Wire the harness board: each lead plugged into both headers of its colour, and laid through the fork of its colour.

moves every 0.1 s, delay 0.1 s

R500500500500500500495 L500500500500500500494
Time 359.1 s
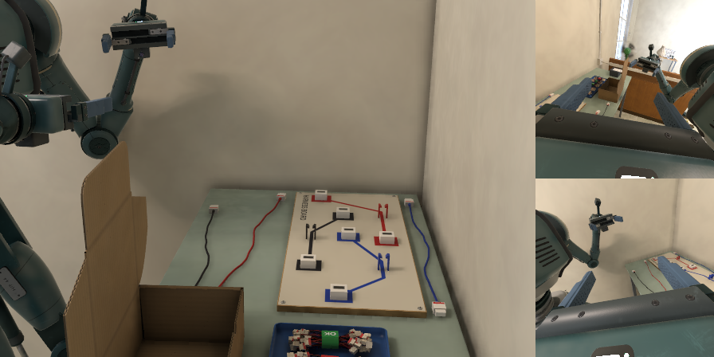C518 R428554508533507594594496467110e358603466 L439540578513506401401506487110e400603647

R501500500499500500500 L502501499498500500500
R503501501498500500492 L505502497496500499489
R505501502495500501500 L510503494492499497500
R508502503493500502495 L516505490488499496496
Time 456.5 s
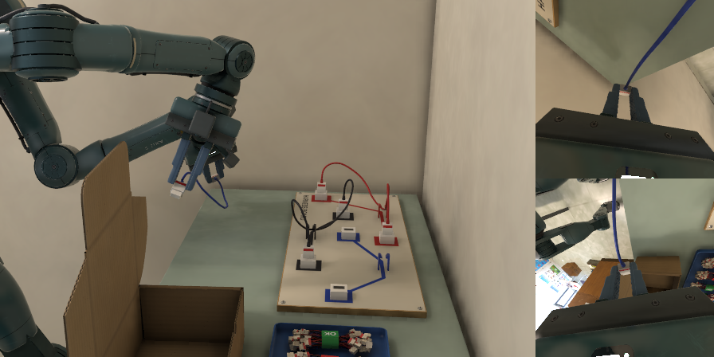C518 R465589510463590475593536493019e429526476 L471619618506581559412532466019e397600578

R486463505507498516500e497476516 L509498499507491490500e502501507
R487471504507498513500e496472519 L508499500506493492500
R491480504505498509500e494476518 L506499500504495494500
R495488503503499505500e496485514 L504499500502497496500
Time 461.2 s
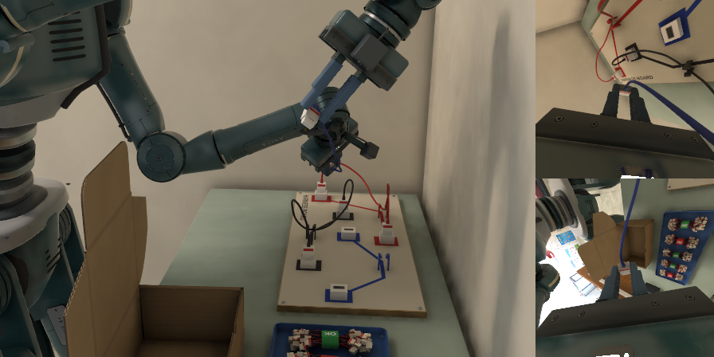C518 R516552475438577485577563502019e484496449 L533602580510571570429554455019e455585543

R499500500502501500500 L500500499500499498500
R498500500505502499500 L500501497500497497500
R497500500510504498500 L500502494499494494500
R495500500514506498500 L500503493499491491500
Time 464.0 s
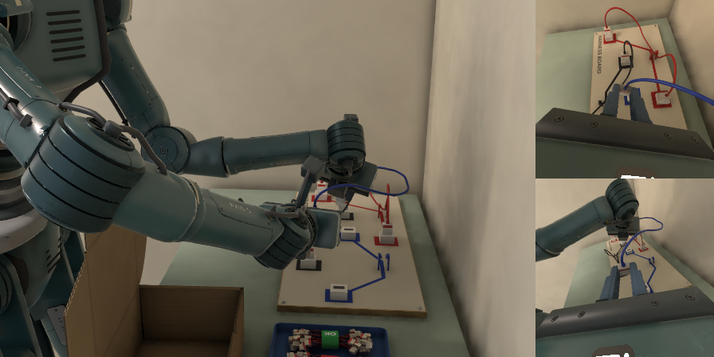C518 R519597497523527593597502476019e461545393 L538611566508567574593521471019e459580535

R527531521479491503500 L504502503499487486500
R522525517482492502500 L503501503499490489500
R515518511487495501500 L502500502499493493500
R509511507492497501500 L501500500500495495500
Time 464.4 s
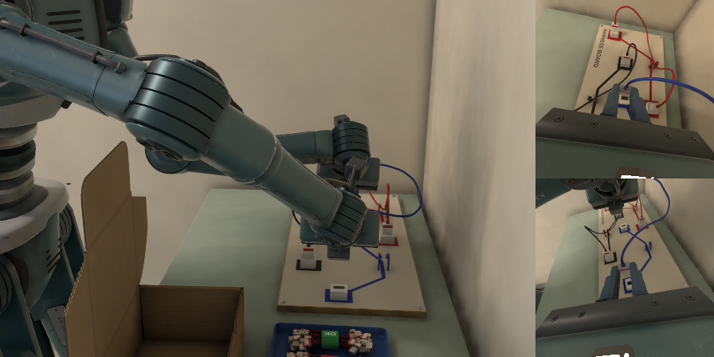C518 R529610505509553584599500489019e479536415 L539611567507567574599503488019e461579534

R504505503 L501500500
R501502501499499500500
hold
R500500500
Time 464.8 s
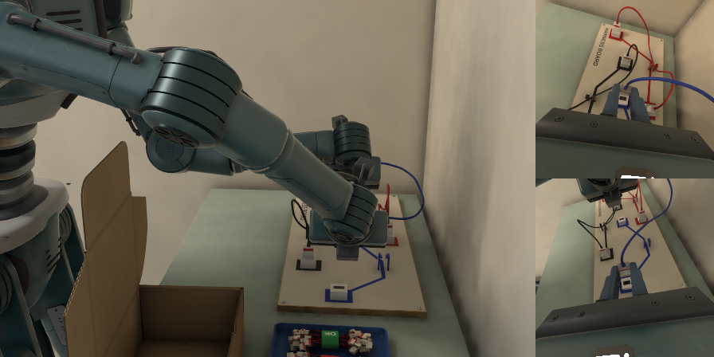C518 R531612506507557582600500491019e482534421 L540611567507567574600500491019e461579534

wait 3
R499505500 L501505500
R497512500 L502510501
R495520500 L504516502
R494525500 L505520502
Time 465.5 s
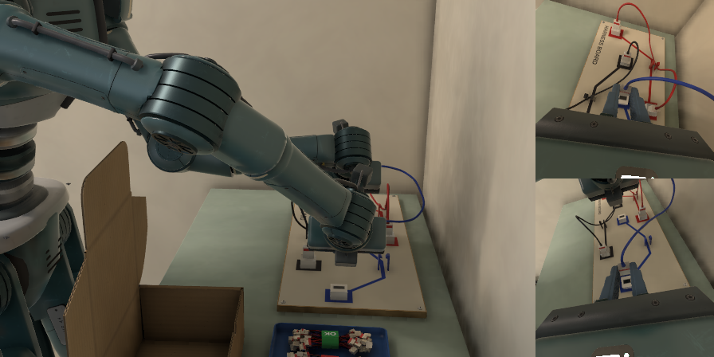C518 R530615506507557582600500491019e482536422 L540614568507567574600500491019e462579535

R495526500 L504520501499501500500e504500507
R497522501 L502517500
R499515501 L501512500
R499509500 L500508500
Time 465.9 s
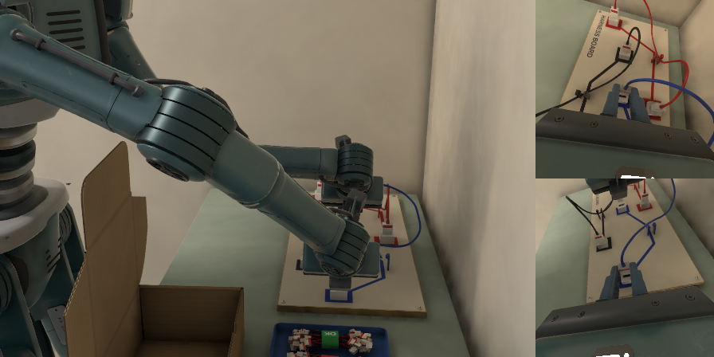C518 R529625506507557582600500491019e480544424 L542622568507567574599500490019e463578537

R500506499 L501505501
R500505500 L500505501
R500505501 L500504501
R500506501 L500505500
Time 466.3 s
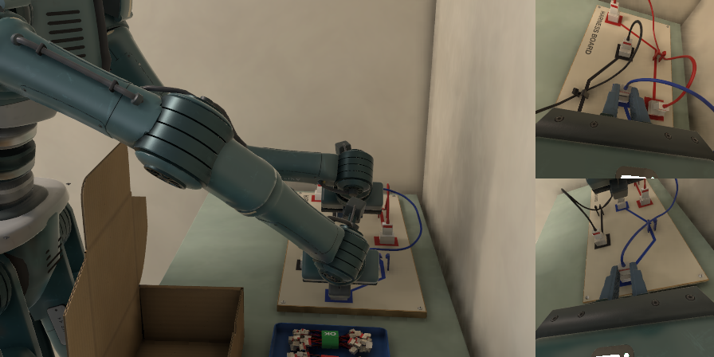C518 R529627506507557582600500491019e479547426 L542624568508567573599500490019e464578537

R500507501
hold
hold
R500503501e503496503
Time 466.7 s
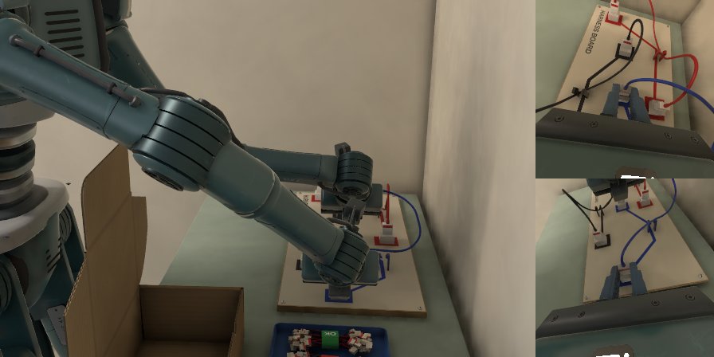C518 R529627506507556582600500491019e479547426 L542625568508567574599500490019e464578538

R500499501
R500498502
R500500501 L500503501500500500500
R501502501
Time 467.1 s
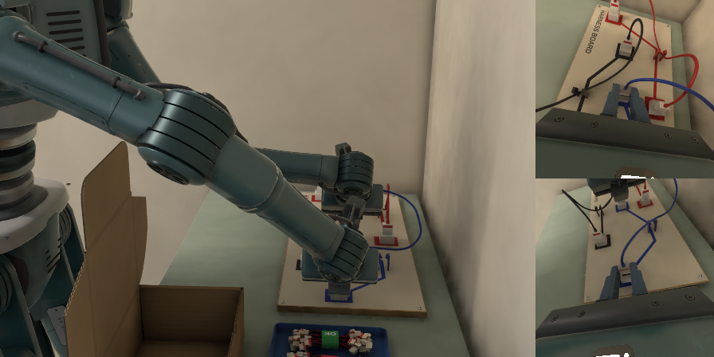C518 R528626507507557582600500491019e480546426 L542625568507567574599500490019e464578537

R501504500
hold
R500503500
hold
hold
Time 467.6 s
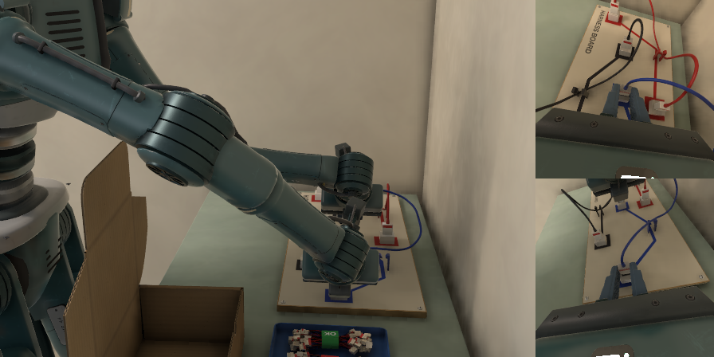C518 R529627507507557582600500491019e480546427 L542625568508567574599500490019e464578537

R500506500 L500506501
R500509500 L500509500
R500510500
R500510500498500500500
L500508501
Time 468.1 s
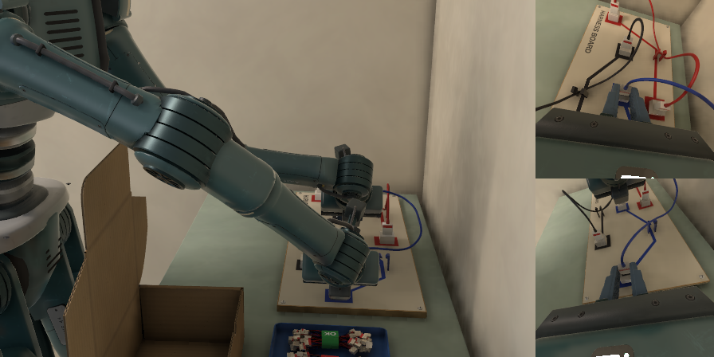C518 R529627507507555583600500491019e479547427 L542625568508566575599499490019e464578538

hold
R500509500
R500504500
R500499500
R500498499
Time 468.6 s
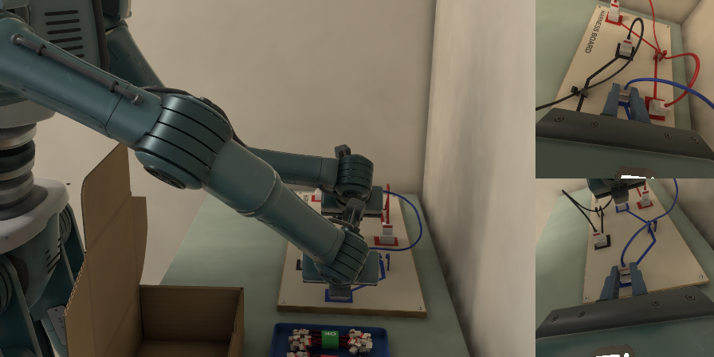C518 R529627507507556582600500491019e479547427 L542625568508566575600500490019e464578538

R500499499
R501502500
R501504501
R501504501
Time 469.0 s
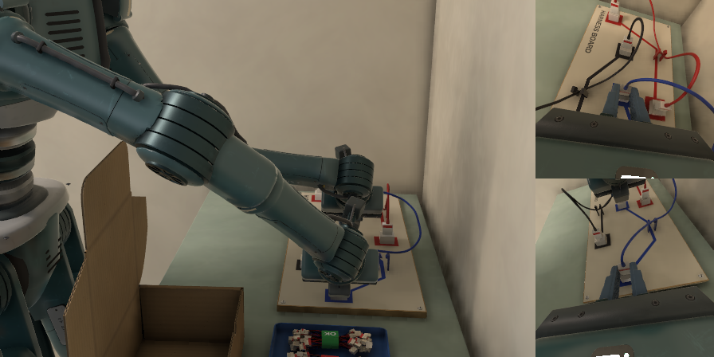C518 R529627507507557582600500492019e480546426 L542625568507566575600500490019e464578538

hold
hold
R500506500
R500510500
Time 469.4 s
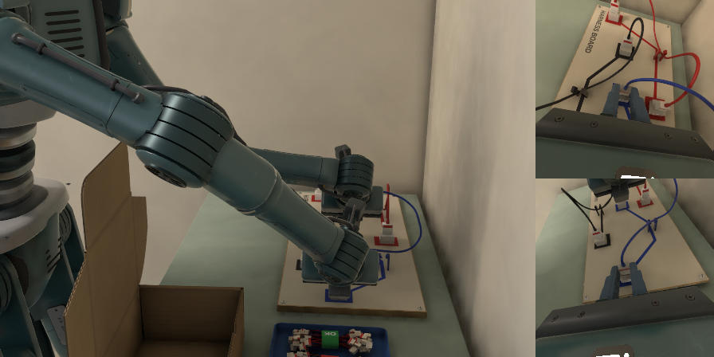C518 R529627507507557582600500492019e480547427 L542625568508566575600500490019e465578538

hold
R500508500
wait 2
R500510500 L500511501
R500512500 L500514501
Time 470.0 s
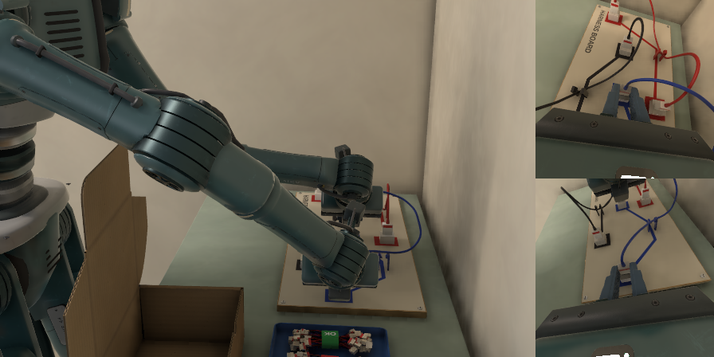C518 R529628507507556583600500492019e479548427 L542625568508566575600500490019e464578538

R500514500 L500516501
R500514500 L500514500
R500513500
L500515501
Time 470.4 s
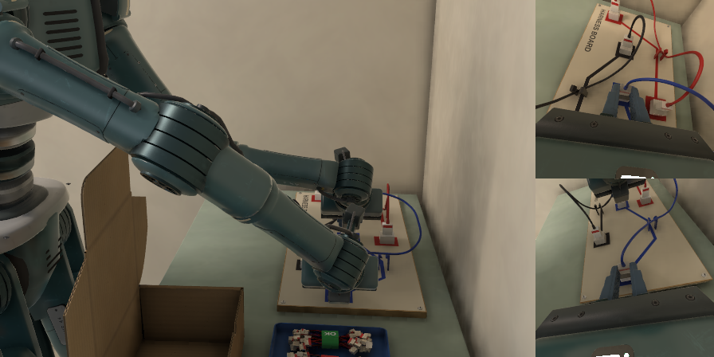C518 R528629507507555583600499492019e479549428 L542626568508565575600499490019e465577538

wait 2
R500512500
R500513500 L500514501
R500509500 L500510501
R500505500 L500506501
L500505501
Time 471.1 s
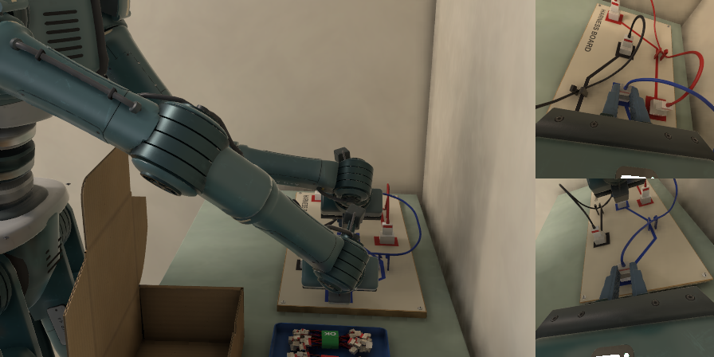C518 R529629507507556583600500492019e479550428 L542626568508566575600499490019e465577538

hold
hold
R500501500 L500502500
R500497500 L500499500
hold
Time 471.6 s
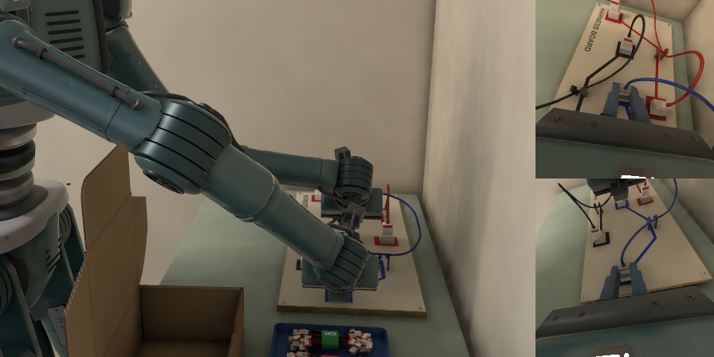C518 R529629507507557582600500492019e479549427 L542626568508567574599500490019e464578537

L500498500
hold
hold
R500499500501500500515 L500500500500500500515
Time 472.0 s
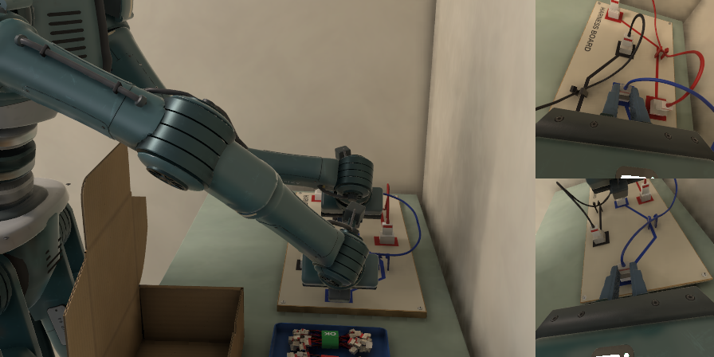C518 R529629507507558581600500491019e479548427 L542626568507567574599500490019e464578537

R500500499 L500501500
R499500497 L500500499
R499499495500500500505 L499498497501500500508
R500492492 L499493494
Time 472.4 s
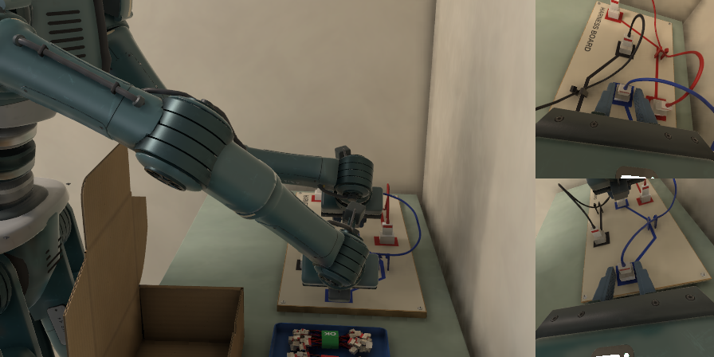C518 R528628506507557582600500491036e479548427 L542626568507567574599500490036e464578537

R499485489 L498489492500500500500
R499476484499500499500 L496482491e495502495
R498469480497501499500 L494475490e493504497
R499461477494503499500 L492468491e492504496
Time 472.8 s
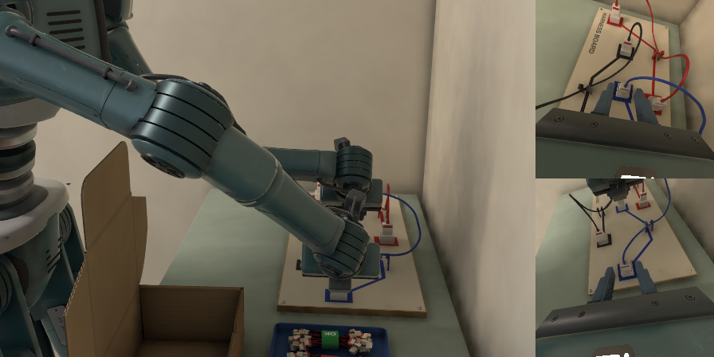C518 R528621500508558581600499491036e479542420 L541620565508567574599500490035e463578535

R499457475492505499503 L490464492e491503493
R500453473490506498500 L488460495e491503493
R500454472487507497500 L488459498499502500504
R501453473486508497500 L491460503498505499500
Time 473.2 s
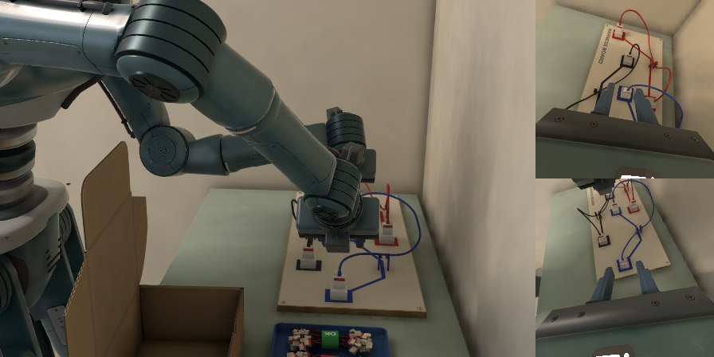C518 R528602489516567572598495483039e479520410 L536604562508567573599500490035e459580533

R500454473486508497500 L494463506497507499500e495504505
R500460476487508497500e485441506 L497469506496508499500e499505513
R501466478488507498500e483458500 L500475505496509499500e500505513
R501470480490506498500e483470496 L502480505496510498500e500504508
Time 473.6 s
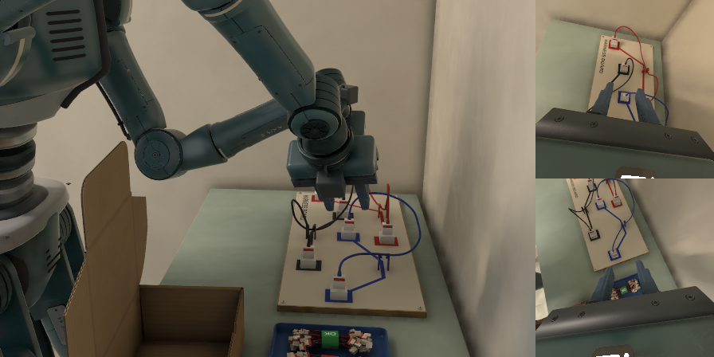C518 R528584478527579555595485473039e474491410 L534590564517571568598497479039e457581534

R501471480491506498500e483474495 L503481505495511498500e500502505
R500474483491505499500e484477496 L503483504494511498500
R500480488493504499500e488484497 L503487503496508498500
R501487492496503499500e492490498 L503492502498505499500
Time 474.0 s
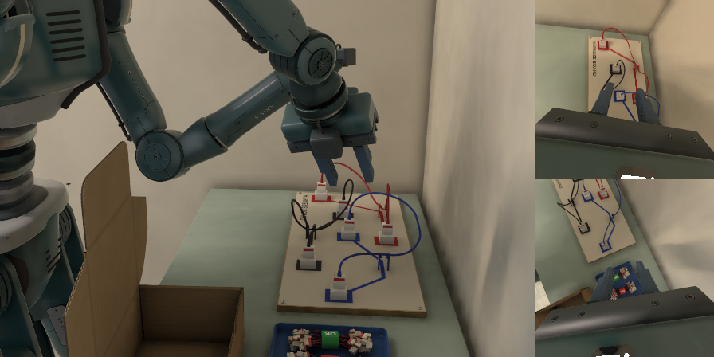C518 R529572470533584542593479469039e467480408 L535582566529575559593492465039e456583537

R500495495e496496499 L502496501499503500500
Re499499500
R500500500
hold
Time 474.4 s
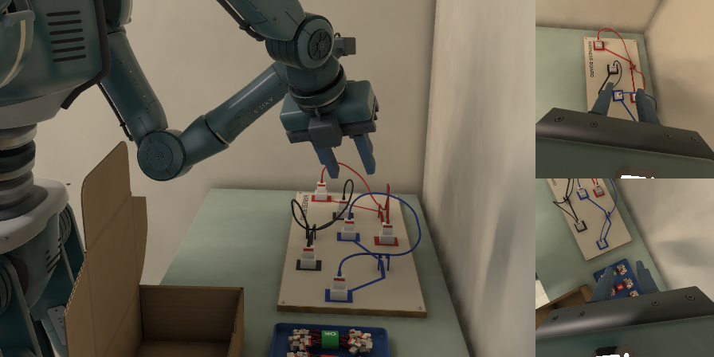C518 R529570469535585540592478467039e465477407 L535580566531576557592491461039e457583538

hold
hold
R500501501
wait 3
Le500501504
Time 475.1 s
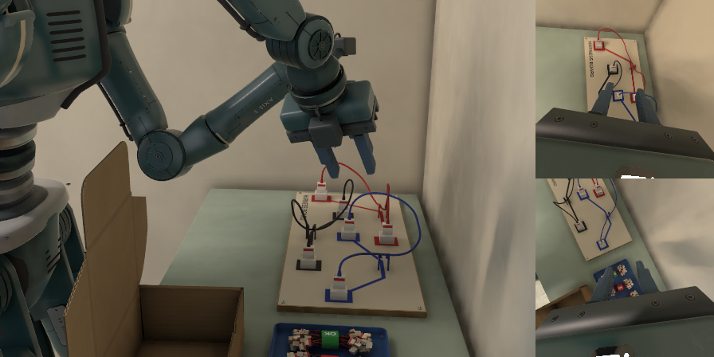C518 R529570469535585540592478467039e465477408 L535581566531576557592491461039e457583538

Le502502511
hold
L500500501
hold
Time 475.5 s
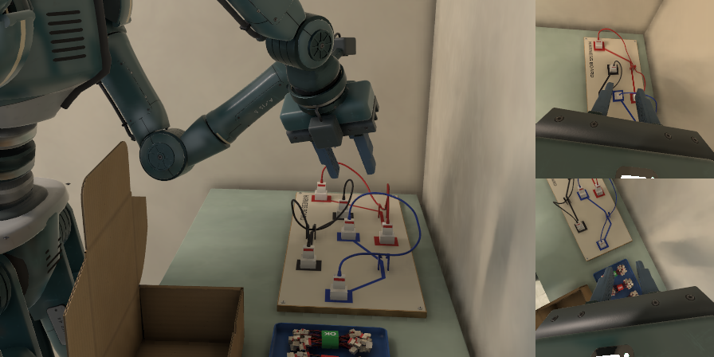C518 R529570469535585540592478467039e465477408 L535581566531576558592491461039e457583540

hold
B500502501
B499506503
B499512506
R499500501499500500500 B499519509
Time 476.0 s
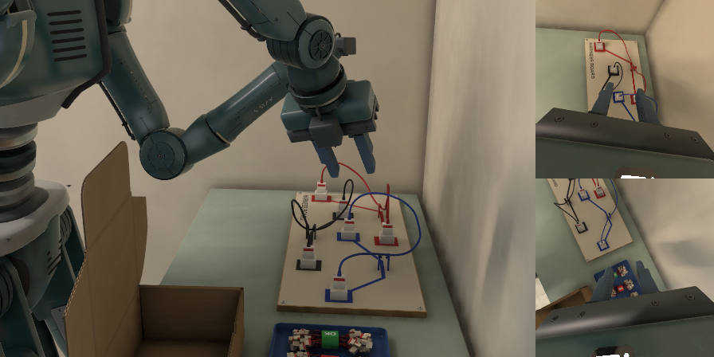C518 R529570471534585540592478468039e465477409 L535581568531576558592491462039e457583542

B499525513
B499530515
B499533517
B498535517
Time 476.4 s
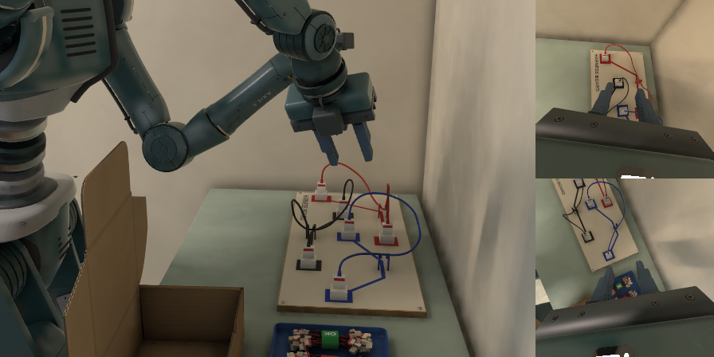C518 R530570487533585541593478472039e469477421 L533581584529576559593491465039e456583553

B498536518
B498535518
B498534517
B498531515
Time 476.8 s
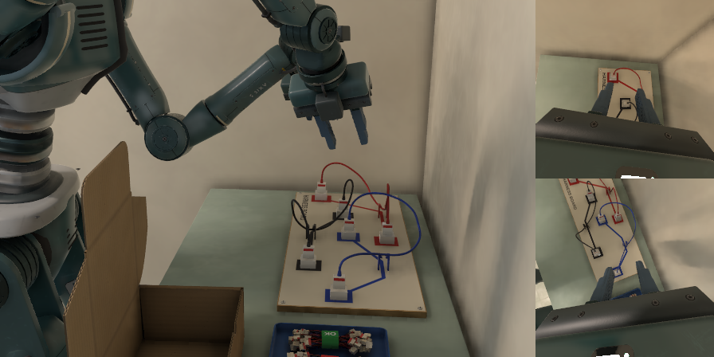C518 R531570508531585543595478477039e473477439 L529581606526576560595491470039e454583570

R500500500 B499526513
B499520511
B500514507
B500508504
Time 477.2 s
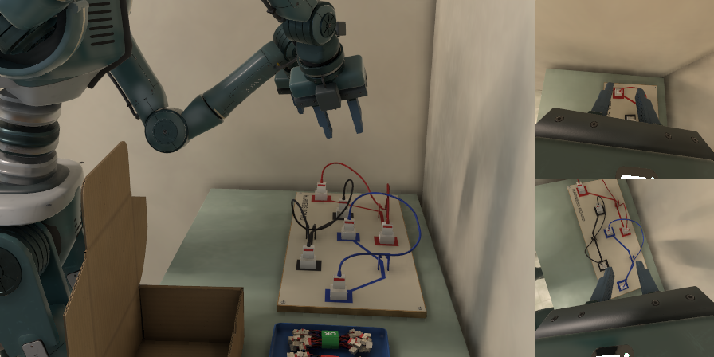C518 R532570524529585544595478480039e476477454 L525581621523576561596491474039e452583584

hold
hold
hold
hold
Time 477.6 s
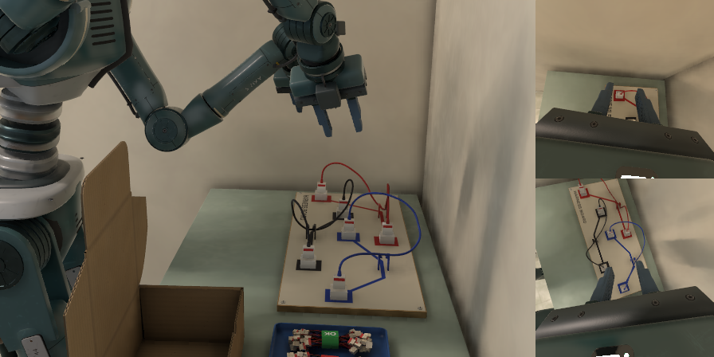C518 R532570525529585544595478480039e477477456 L525581622523576561596491474039e451583586

hold
hold
hold
R496499500500499501500 L500502503499499501500
R492499500 L500504506498498502500
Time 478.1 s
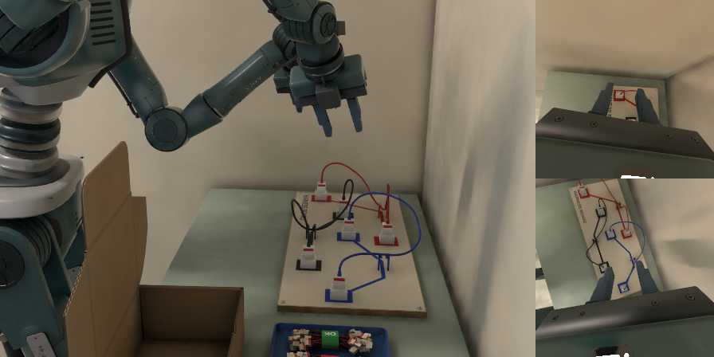C518 R532570525529585544595478480039e477477456 L525581622523576561596491474039e451583586

R493498501501499501500 L499503506496497504500
R495497501e499503493 L497501504494496505500
R498496501e499504492 L497499503492495505500
R500497501e499503495 L496499501492495505500
